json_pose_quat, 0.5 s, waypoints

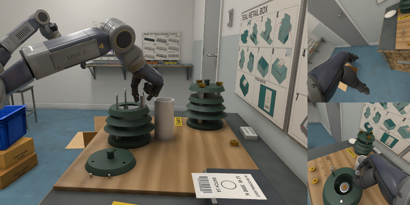R 478 -239 159, 7 40 -92, 99 -16 0, 15, tips 15 26 124, 15 67 126, 7 45 66, -10 42 60, -22 40 54. L 435 273 219, 0 0 -100, -100 0 0, 96, tips 15 12 123, 21 -106 124, 4 -106 125, -13 -107 122, -28 -104 102. Base. Camera 67 -813 321, 60 76 -25, 79 -62 0
{"right": {"position": [0.478, -0.239, 0.159], "rotation": [0.133, -0.746, -0.634, -0.157], "gripper": 0.015, "thumb": [0.015, 0.026, 0.124], "index": [0.015, 0.067, 0.126], "middle": [0.007, 0.045, 0.066], "ring": [-0.010, 0.042, 0.060], "little": [-0.022, 0.040, 0.054]}, "left": {"position": [0.435, 0.273, 0.219], "rotation": [0.001, 0.707, -0.707, -0.001], "gripper": 0.096, "thumb": [0.015, 0.012, 0.123], "index": [0.021, -0.106, 0.124], "middle": [0.004, -0.106, 0.125], "ring": [-0.013, -0.107, 0.122], "little": [-0.028, -0.104, 0.102]}, "base": [0.000, 0.000, 0.000]}

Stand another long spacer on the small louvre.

{"right": {"position": [0.480, -0.236, 0.183], "gripper": 0.016, "thumb": [0.015, 0.025, 0.124], "index": [0.015, 0.068, 0.126], "middle": [0.007, 0.044, 0.072], "ring": [-0.010, 0.041, 0.065], "little": [-0.021, 0.038, 0.058]}, "left": {"position": [0.436, 0.273, 0.219]}}
